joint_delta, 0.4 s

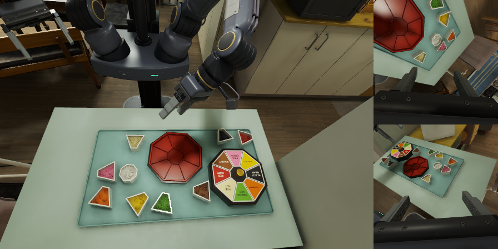R joints 9 -25 -8 130 25 46 111, 340 -231 1114, 58 45 -68, 56 -82 -7, 110. L joints 5 27 7 84 15 59 30, 543 130 1070, 16 -59 -79, 55 -61 57, 76. Torso joints 522. Base. Camera 841 103 1479, -53 13 -84, 7 99 10

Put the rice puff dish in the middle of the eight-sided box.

L463542539462421452338500 B500500500
